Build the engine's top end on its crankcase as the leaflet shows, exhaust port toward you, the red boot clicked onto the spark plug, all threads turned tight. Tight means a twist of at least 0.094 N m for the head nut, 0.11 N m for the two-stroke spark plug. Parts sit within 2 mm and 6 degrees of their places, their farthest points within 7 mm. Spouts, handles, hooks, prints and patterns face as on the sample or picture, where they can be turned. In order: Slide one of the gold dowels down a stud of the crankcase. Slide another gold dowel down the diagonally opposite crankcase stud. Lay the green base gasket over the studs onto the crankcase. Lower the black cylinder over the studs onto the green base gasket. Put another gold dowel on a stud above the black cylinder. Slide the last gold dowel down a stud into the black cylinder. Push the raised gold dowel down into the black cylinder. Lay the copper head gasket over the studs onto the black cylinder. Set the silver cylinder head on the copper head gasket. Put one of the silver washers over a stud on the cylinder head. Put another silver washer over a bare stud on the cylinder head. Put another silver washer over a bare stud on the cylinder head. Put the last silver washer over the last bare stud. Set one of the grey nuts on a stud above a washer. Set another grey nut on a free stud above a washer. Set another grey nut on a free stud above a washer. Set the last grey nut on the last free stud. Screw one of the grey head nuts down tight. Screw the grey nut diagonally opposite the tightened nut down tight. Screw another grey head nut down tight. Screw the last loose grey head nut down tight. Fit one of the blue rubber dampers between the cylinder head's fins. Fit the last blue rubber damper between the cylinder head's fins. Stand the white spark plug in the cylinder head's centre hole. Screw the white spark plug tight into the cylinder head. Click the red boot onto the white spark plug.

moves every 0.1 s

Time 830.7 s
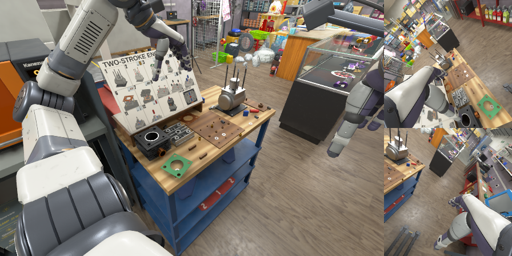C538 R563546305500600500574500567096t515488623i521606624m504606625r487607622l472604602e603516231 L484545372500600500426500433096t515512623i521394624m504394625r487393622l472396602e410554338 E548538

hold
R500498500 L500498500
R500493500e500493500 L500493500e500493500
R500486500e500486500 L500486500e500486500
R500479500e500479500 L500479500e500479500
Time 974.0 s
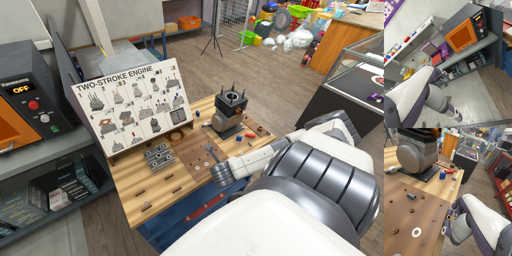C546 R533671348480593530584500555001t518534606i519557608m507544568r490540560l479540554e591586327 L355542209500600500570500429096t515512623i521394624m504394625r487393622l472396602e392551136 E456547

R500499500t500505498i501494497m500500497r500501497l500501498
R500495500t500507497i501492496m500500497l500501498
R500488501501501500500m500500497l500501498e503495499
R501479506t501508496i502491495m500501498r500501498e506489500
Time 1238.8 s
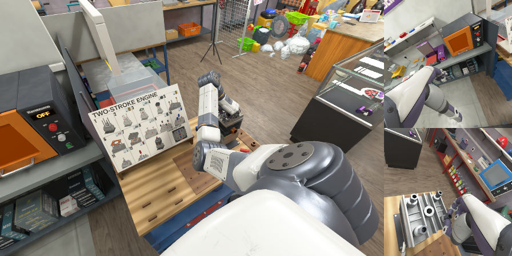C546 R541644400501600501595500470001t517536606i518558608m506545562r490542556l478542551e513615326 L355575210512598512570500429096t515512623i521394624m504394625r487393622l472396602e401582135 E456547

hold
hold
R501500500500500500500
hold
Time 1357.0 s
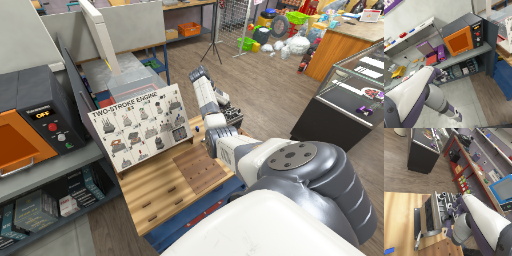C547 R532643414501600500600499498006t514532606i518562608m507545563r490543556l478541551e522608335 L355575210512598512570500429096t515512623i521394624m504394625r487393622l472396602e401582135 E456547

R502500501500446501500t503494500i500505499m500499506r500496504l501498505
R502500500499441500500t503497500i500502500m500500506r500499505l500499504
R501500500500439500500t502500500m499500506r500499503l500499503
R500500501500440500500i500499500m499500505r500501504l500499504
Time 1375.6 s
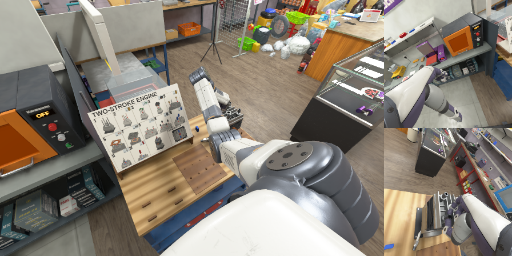C547 R532643414501600501600499501002t515536606i519560609m506545563r490543556l478542551e525610334 L355575210512598512570500429096t515512623i521394624m504394625r487393622l472396602e401582135 E456547

R501500499500512500500
hold
R501500498
hold
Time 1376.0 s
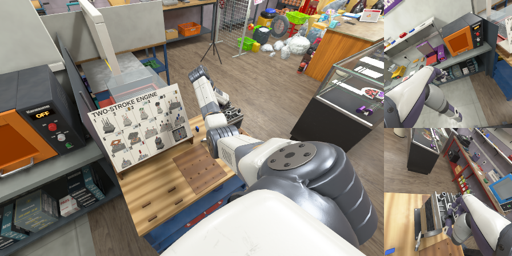C547 R532643414501600501600499491002t515536606i519560609m506545563r490543556l478542551e523608335 L355575210512598512570500429096t515512623i521394624m504394625r487393622l472396602e401582135 E456547

hold
R501500500500500500500
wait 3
R500500500500500500500
hold
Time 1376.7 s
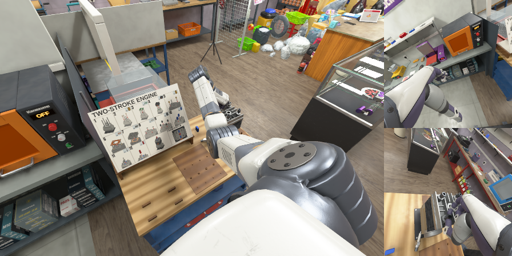C547 R532643414502600501600498491002t515536606i518560609m506545563r490543556l478542551e523608336 L355575210512598512570500429096t515512623i521394624m504394625r487393622l472396602e401582135 E456547

hold
R501500500
Rt506521486i506474481
Rt501507497i501491496
Rt500499500i500501500
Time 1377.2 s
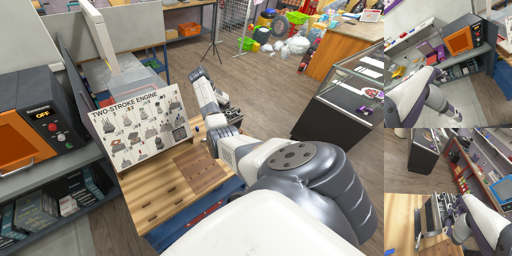C546 R532643415502600501600498492002t514535607i518559609m506545563r490543556l478542551e523608336 L355575210512598512570500429096t515512623i521394624m504394625r487393622l472396602e400582135 E456547

Rt500497500i500504500
Rt501495500i500507500m500500501
Rt502492500i499508499m500499505r500499502l500499501
Rt502494500i499503499m500499506r500498506l501498505
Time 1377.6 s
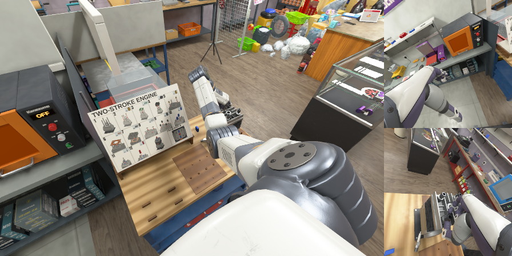C546 R532643414502600501600498491013t515528607i518567608m506544566r490542557l478541551e523608336 L355575210512598512570500429096t515512623i521394624m504394625r487393622l472396602e400582135 E456547

Rt502498500m500500506r500499504l500498504
R500499500i500498500m500500506r500497504l501499506
R500495499500500501500m500499505r500498504
R500490499499501501500l501499504
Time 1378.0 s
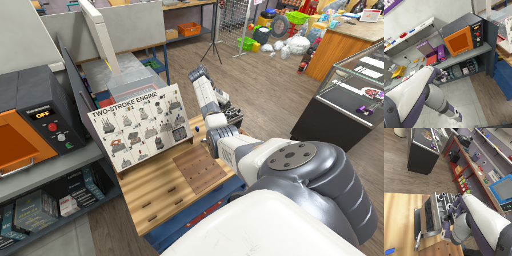C547 R532642414501600501600499491012t517528607i517566608m506544572r490539563l479539558e523608336 L355575210512598512570500429096t515512623i521394624m504394625r487393622l472396602e400582135 E456547

R500488499m500500502l500500502
R500489500r500501502l500500501
hold
hold
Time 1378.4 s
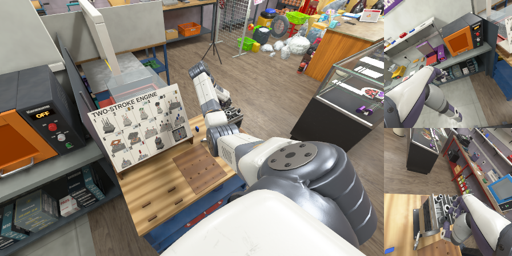C546 R532639414501600500600499490012t517528607i517566608m507544574r490540566l479539559e523607337 L355575210512598512570500429096t515512623i521394624m504394625r487393622l472396602e400582135 E456547

hold
R501496500500499500500
R501492500500497500500e498502498
R502492500500492500500e496506494
R503495499500487500500e496511489
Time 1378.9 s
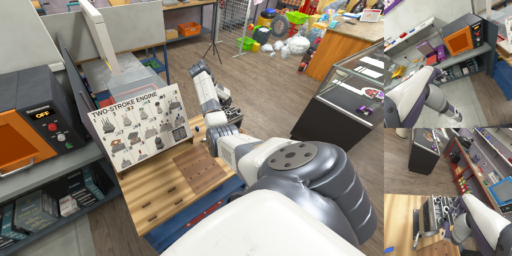C547 R532636414500600500600499495012t517528607i517566608m507544574r490540566l479539559e522608336 L355575210512598512570500429096t515512623i521394624m504394625r487393622l472396602e400582135 E456547

R505498499500479500500e501518483
R507499499500473500500e511522480
R508500498500469500500
R509500498500468500500
